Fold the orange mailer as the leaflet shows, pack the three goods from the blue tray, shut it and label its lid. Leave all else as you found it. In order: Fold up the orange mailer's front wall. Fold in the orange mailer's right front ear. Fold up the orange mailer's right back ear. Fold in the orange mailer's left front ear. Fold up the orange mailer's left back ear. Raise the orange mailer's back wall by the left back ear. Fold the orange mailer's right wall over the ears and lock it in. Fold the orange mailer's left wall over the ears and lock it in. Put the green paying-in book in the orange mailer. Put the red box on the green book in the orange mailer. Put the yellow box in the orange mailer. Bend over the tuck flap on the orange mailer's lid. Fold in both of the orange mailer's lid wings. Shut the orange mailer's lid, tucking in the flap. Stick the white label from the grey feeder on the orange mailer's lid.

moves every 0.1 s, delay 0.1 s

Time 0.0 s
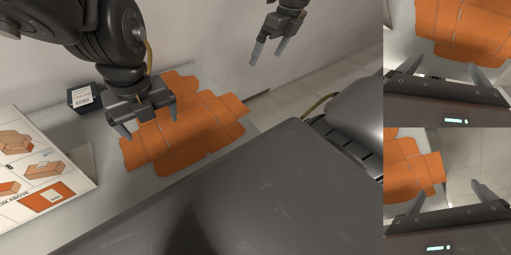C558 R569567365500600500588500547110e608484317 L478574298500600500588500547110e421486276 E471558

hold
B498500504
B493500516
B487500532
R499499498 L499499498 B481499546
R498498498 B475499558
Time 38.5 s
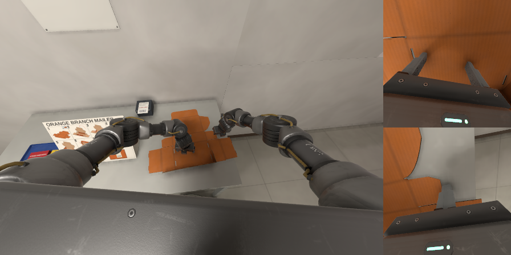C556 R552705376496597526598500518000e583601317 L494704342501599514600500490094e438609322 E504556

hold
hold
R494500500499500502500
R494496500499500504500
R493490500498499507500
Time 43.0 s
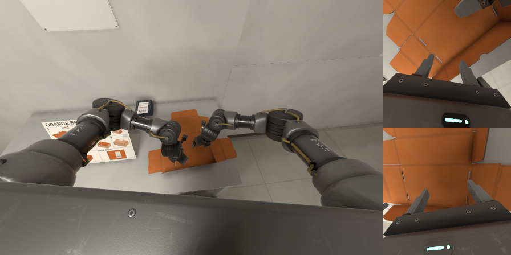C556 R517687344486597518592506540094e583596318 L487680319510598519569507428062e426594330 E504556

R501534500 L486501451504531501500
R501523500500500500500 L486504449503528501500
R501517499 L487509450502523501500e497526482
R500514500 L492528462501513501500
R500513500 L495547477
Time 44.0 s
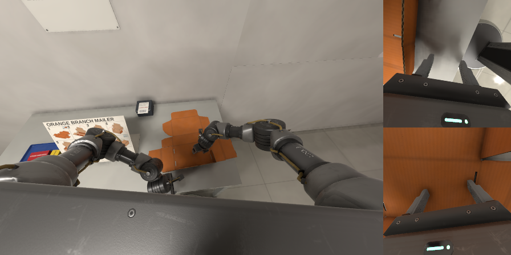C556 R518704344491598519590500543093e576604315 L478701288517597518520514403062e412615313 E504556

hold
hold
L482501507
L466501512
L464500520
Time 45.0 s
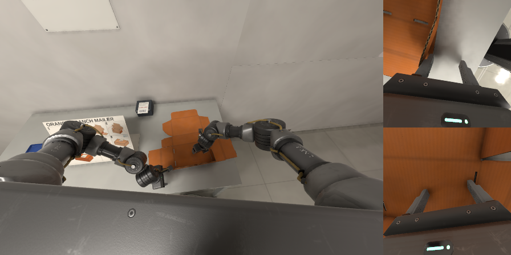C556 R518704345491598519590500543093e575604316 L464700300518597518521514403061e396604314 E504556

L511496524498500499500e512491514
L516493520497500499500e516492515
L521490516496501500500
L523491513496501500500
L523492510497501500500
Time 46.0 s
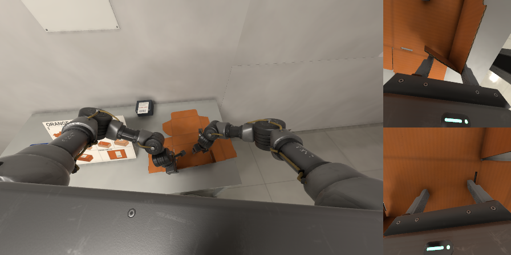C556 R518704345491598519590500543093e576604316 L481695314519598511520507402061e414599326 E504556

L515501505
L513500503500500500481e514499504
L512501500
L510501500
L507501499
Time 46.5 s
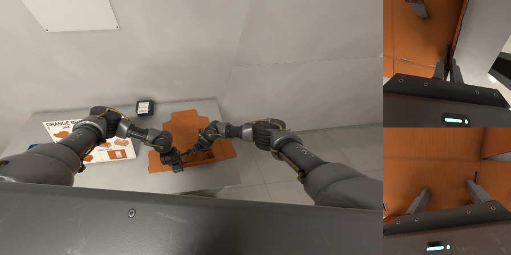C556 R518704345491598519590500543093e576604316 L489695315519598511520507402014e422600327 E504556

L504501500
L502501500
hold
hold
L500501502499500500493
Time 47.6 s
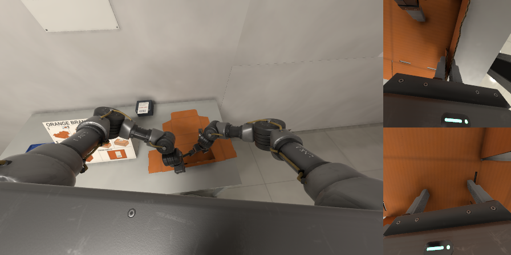C556 R518704345491598519590500543093e575604316 L491695314519597512520508402010e424600327 E504556

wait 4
L500501500498500500512
hold
hold
hold
L500493504500501500516
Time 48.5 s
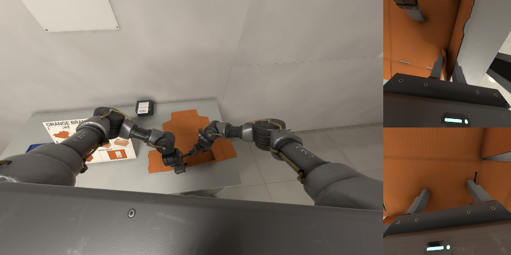C556 R518704345491598519590500543093e575604316 L491695314519598511520507402022e424600327 E504556

L499478507
L493466513
L483461520499499500500e482466514
L473470528499492499500e471468508
L465485534499483499500
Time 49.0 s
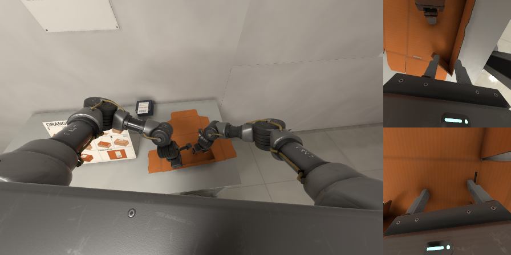C556 R518704345491598519590500543093e575604316 L487681319519597512521507402038e420592331 E504556

L462498536499475498500
L463501535500470498500
L466501532500468498461
L468501531500468498500
L468501531500468498500e481495493
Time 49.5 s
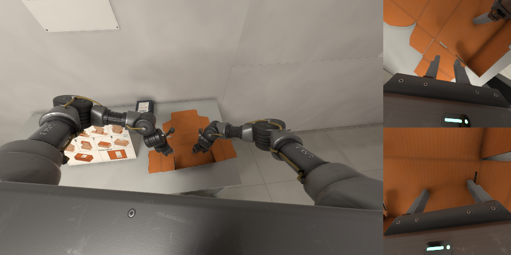C556 R518704345491598519590500543093e576604316 L469679336515597519564505423027e403586328 E504556

L468502531500468499500
L468502531500468498500
L467502531500468498500
L469507528500468498500
L474517524500468498500e499507496
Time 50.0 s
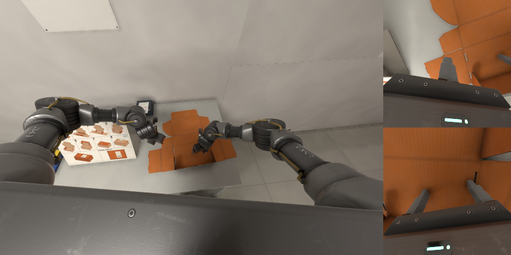C556 R518704345491598519590500543093e575604316 L452679350505597525595503469000e394584324 E504556

L482529517500469499500
L491539510500470499500
L497543503500477499500
L500540501500488499500
L500529501
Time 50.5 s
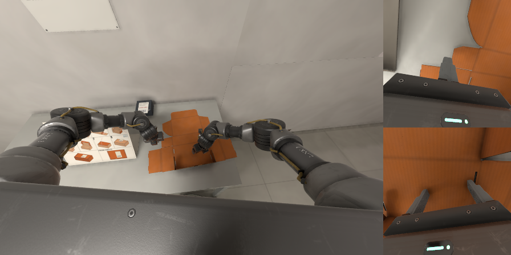C556 R518704344491598519590500543093e575604315 L446695355495597525598500517000e398594322 E504556

L500515501
hold
hold
hold
L500501503
hold
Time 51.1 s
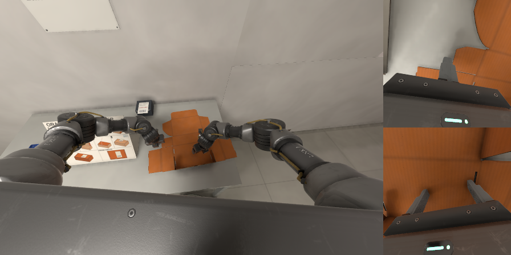C556 R518704345491598519590500543093e575604316 L446701355495597525598500519000e400598320 E504556

L500502503
L500502504
L500502504
hold
hold
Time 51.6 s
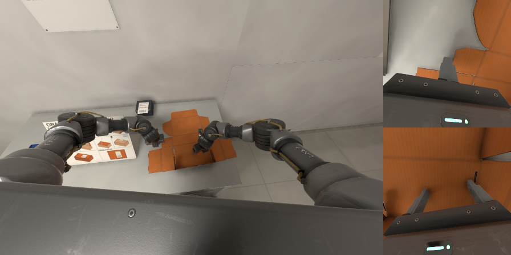C556 R518704345491598519590500543093e575604316 L446701356495597526598500518000e400598320 E504556

hold
L502508503e505501502
L504513504
L505512505
L506508504
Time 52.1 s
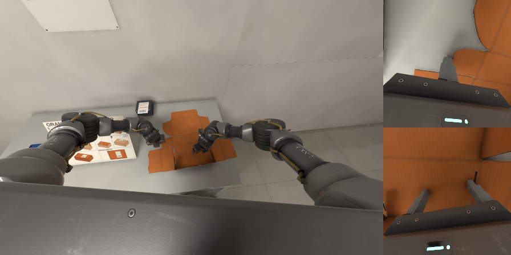C556 R518704345491598519590500543093e576604316 L447704357495597525598500519000e402599321 E504556

L507505503
L508503503
L508503503
L508502503500501499500
L508499503500501498500
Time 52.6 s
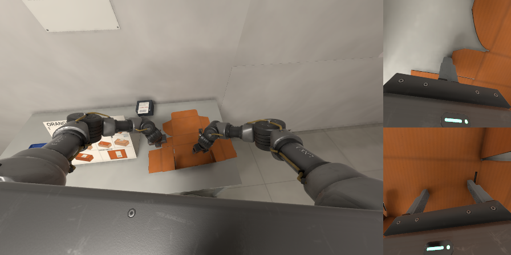C556 R518704345491598519590500543093e576604316 L449704358494597525598501519000e405600322 E504556

L508495503500501496500
R499513500 L509489503501500492500
L510485503502500489500
L513483503502500487500
L515483504502501486500
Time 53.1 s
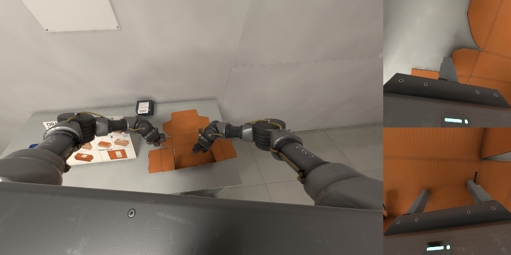C556 R518704345491598519590500543093e576604316 L449700358503596527598492519000e400598320 E504556

L517485504502501485500e480493492
L516488504502500485500e481495491
L504498502502500488500e481499487
L483511499501500493500e479503483
L480525497501500494500e487510483
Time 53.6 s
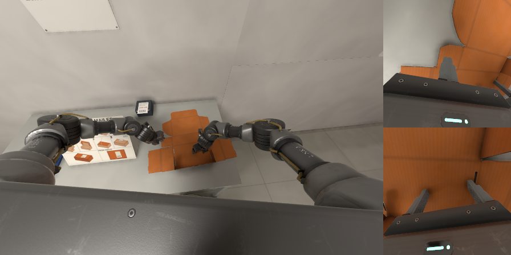C556 R517704344491598519590500543093e575604316 L452694358522592531594471517000e389596316 E504556

L488533498501500495500
L500524501501500497500
L509509503
L513490505
L518479506
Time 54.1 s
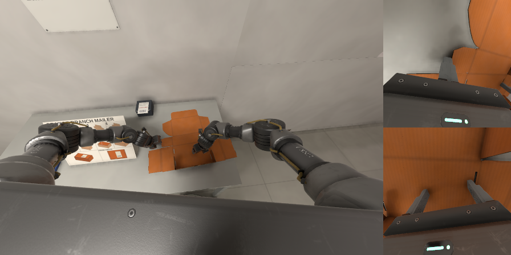C556 R518704345491598519590500543093e575604316 L449704357527591532593467517000e388601311 E504556

L524474507
L531476508500501498500
L537482508500501497500e515496514
L535488509500500497500e517498514
L532493508500500497500
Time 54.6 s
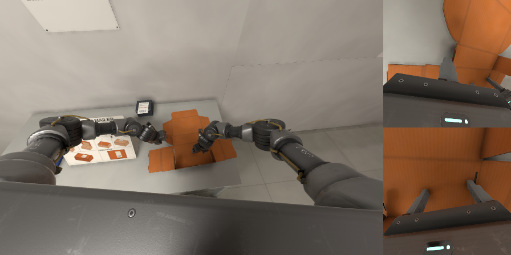C556 R518704345491598519590500543093e575604316 L461692359528590532592465517000e390597315 E504556

L532498508500500496500
L532504508500500496500
L531510508500500496500
L528518507500500497500
L523522507501500497500
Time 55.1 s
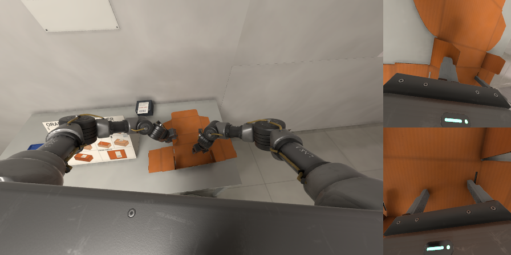C556 R518704345491598519590500543093e575604316 L477693362534588532590459516000e400601319 E504556

L515522505e519512500
L509518504
L504511503
hold
hold
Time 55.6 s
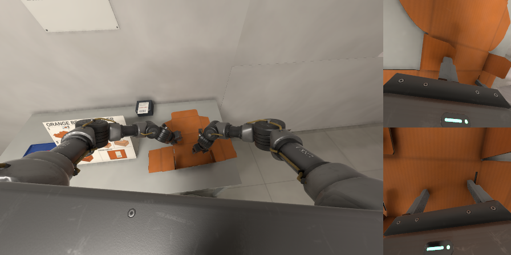C556 R518704345491598519590500543093e575604316 L483701363536587533589457516000e409606319 E504556

hold
hold
hold
L499503501
hold
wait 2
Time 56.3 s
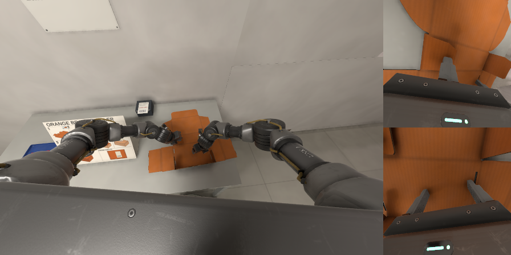C556 R518704345491598519590500543093e575604316 L483701363536587533589457516000e409606319 E504556

L499489501499509503500
L499476501500518507500
L500473501500527510500
L500479499500533512540e510467524
L500481500500537513540e517466525
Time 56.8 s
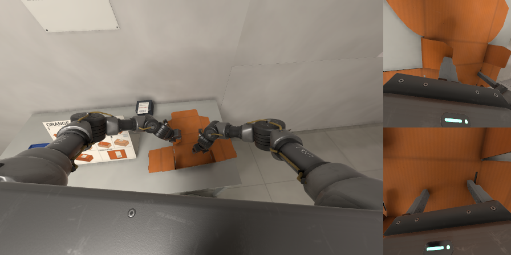C556 R518704345491598519590500543093e575604316 L483693362535590526594465496000e408599324 E504556

L498481500500538514540e519466523
L495482500500538514540e522468521
L491484500500537513540e520469518
L485488501500537513540e519472515
L481492501500537513540e518475512
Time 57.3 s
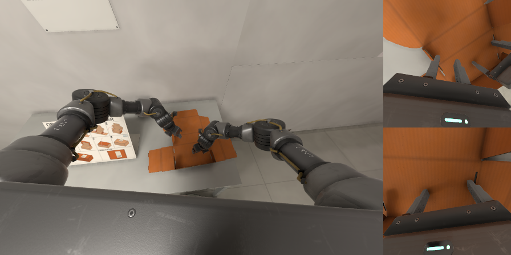C556 R518704345491598519590500543093e575604316 L481683361524597508577486438042e417583334 E504556

L478496501500536514540e520480510
L478499501500535513537e519482508
L481500502500529511500
L485500502500521508500
L492501502500512504500
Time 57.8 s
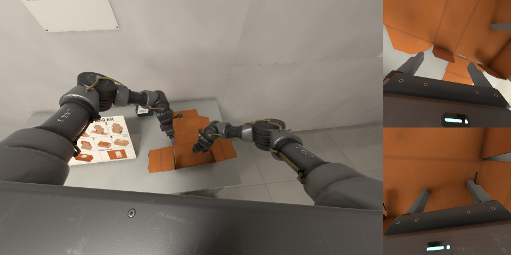C556 R518704345491598519590500543093e575604316 L470681360504600500528499404108e425573339 E504556

hold
hold
hold
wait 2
L501502502
hold
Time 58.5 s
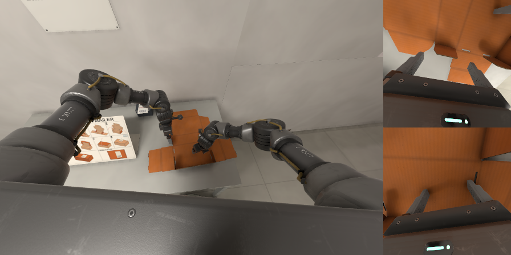C556 R518704345491598519590500543093e575604316 L468681360500600500518500402108e427572339 E504556

hold
hold
L501514502
L501526502
L501533501
